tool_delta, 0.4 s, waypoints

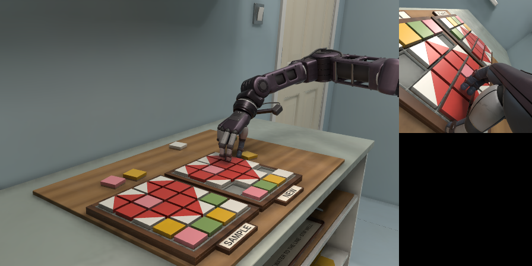R 98 318 916, -9 99 -11, -58 -14 -80, 52, tips 13 6 105, 20 70 105, 6 71 105, -8 34 55, -18 32 49. Base. Camera 360, 1 27 96, 100 -4 0

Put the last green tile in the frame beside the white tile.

R486482477501500503498t500502500i500500500m500500500r500500500l500500501 B500500500
